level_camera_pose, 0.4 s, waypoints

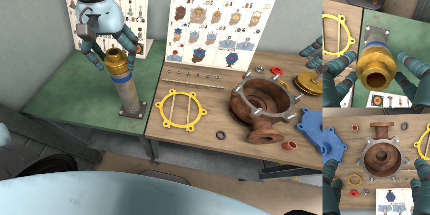R 365 167 211, 0 100 0, -98 0 21, 112, tips 19 -66 131, 19 66 131, -19 66 131, -19 -66 131. L -117 222 281, 0 100 0, -100 0 0, 59, tips 19 38 131, 19 -37 131, -19 -37 131, -19 38 131. Base. Camera 1287, 0 85 53, 100 0 0
R591542303500600500402500521112t500500500i500500500m500500500r500500500 L471555320500600500400500500059t500500500i500500500m500500500r500500500 B500500500

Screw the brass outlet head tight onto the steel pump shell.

L471555320500600500448500415058m500499500r500501500
